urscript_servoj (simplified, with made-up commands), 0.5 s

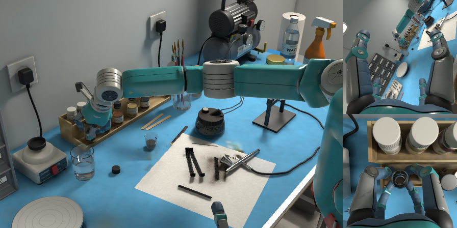R joints 55 54 -41 49 -132 68 5, 630 -581 47, 33 -34 -88, -94 -6 -33, 29, tips 0 -21 122, 22 0 122, 0 22 122, -22 0 122. L joints 29 25 -4 123 -85 68 -125, 402 82 293, 12 -99 -7, -99 -11 -10, 126, tips 0 73 123, 73 0 123, 0 -73 123, -73 0 123. Torso joints 398. Camera 506 482 787, -9 -83 -55, -100 10 2
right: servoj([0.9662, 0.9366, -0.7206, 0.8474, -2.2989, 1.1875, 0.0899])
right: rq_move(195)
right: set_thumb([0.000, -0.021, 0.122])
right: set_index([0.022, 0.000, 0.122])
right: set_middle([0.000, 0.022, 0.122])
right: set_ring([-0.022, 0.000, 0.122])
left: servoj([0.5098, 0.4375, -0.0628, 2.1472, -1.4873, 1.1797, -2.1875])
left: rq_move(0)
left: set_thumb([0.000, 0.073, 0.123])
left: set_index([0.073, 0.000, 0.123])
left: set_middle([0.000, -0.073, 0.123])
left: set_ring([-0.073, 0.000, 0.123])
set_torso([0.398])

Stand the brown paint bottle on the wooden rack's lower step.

right: servoj([0.9664, 0.9331, -0.7223, 0.8413, -2.2990, 1.1832, 0.0890])
right: rq_move(225)
right: set_thumb([0.000, -0.007, 0.116])
right: set_index([0.000, 0.000, 0.111])
right: set_middle([-0.002, 0.000, 0.111])
right: set_ring([0.000, 0.002, 0.111])
